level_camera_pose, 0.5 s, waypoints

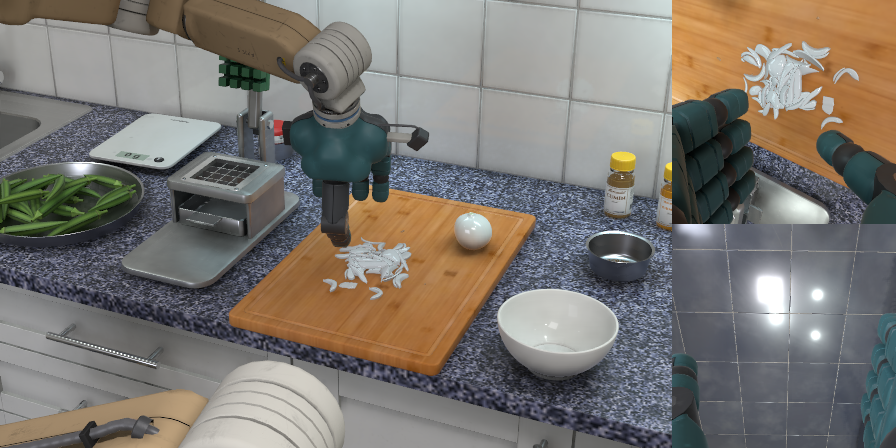R -44 612 423, 0 100 0, 42 0 91, 156, tips 0 -96 181, 43 93 184, 14 93 184, -14 93 184, -43 93 184. L 3 678 1359, 5 93 37, -17 37 -91, 60, tips 0 44 180, 43 -41 183, 14 -41 183, -14 -41 183, -43 -41 183. Camera 1719, -1 46 89, 100 2 0
R489653356500600500542500591156t500500500i500500500m500500500r500500500l500500500 L501670590505593537483537409060t500500500i500500500m500500500r500500500l500500500

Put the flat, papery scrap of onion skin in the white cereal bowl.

L503678593506591540486541410060
